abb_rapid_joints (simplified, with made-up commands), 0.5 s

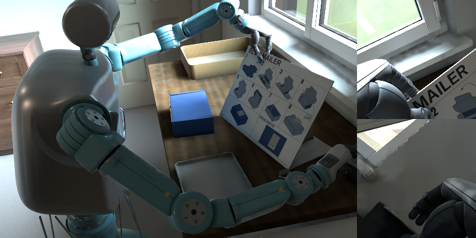R joints 60 28 -36 58 -22 7 65, 805 -250 829, 78 25 -57, 55 17 82, 26, tips 15 26 125, 21 67 125, 5 67 125. L joints 103 32 -60 70 65 -79 46, 715 197 1000, 1 -30 -95, -99 -12 2, 0, tips 16 -37 124, 21 -52 125, 5 -49 124. Torso joints 165. Base. Camera 269 -925 1457, 8 86 -50, 98 -16 -10
T_ROB_R: MoveAbsJ [59.8,27.8,-35.9,58.5,-22.0,6.8,64.8], v10, fine, tool0;
T_ROB_R: g_MoveTo 25.9;
T_ROB_R: Set_thumb [14.8,26.3,124.7];
T_ROB_R: Set_index [21.1,67.0,125.2];
T_ROB_R: Set_middle [4.5,67.5,125.1];
T_ROB_L: MoveAbsJ [103.1,31.8,-59.5,70.3,65.0,-79.4,46.1], v10, fine, tool0;
T_ROB_L: g_MoveTo 0.0;
T_ROB_L: Set_thumb [16.1,-37.2,123.5];
T_ROB_L: Set_index [20.5,-52.4,125.4];
T_ROB_L: Set_middle [4.6,-48.5,123.6];
Set_torso [164.9];
Set_base [0.0,0.0,0.0];

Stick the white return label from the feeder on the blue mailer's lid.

T_ROB_R: MoveAbsJ [61.0,26.6,-35.9,55.9,-22.2,7.8,64.3], v30, fine, tool0;
T_ROB_R: g_MoveTo 23.2;
T_ROB_R: Set_thumb [14.7,29.4,124.7];
T_ROB_R: Set_index [21.2,65.0,125.2];
T_ROB_R: Set_middle [4.5,64.9,125.1];
T_ROB_L: MoveAbsJ [102.9,32.0,-59.6,70.8,64.8,-79.1,46.0], v10, fine, tool0;
T_ROB_L: g_MoveTo 0.3;
T_ROB_L: Set_thumb [9.4,-52.2,117.5];
T_ROB_L: Set_index [20.1,-41.4,120.3];
T_ROB_L: Set_middle [4.6,-44.0,121.1];
Set_base [-0.1,0.1,0.0];
